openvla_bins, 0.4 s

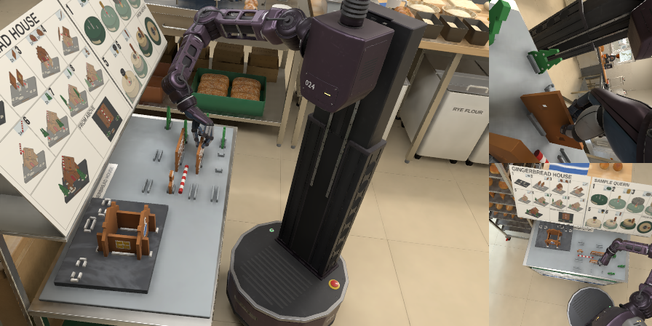R -135 -59 1271, -12 98 16, 99 11 3, 3, tips 12 31 105, 20 47 105, 5 46 106, -8 34 53, -18 33 48. Base. Camera 855, 11 -77 -63

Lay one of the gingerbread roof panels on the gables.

130 119 121 128 128 128 0 128 127 129 128 128 128 128 128 128 128 128 126 128 128 125 128 128 128
